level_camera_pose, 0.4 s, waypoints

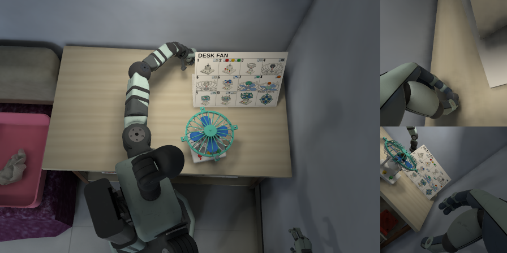R 429 1269 73, -1 92 39, -2 -39 92, 52, tips 13 7 105, 20 72 105, 6 72 105, -8 34 55. L 90 1565 974, 0 100 1, -86 0 -51, 5, tips 12 -26 105, 14 -49 106, 6 -37 58, -8 -34 52. Base. Camera 1580, 5 93 37, 100 -5 0
R607817268499592539498461592052t500500500i500500500m500500500r500500500 L523891493500600501414500449005t500500500i500500500m500500500r500500500 B500500500

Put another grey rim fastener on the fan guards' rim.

Rr500500499 L520882491500600501413500451000t501492498i501508498m500500497r500500498
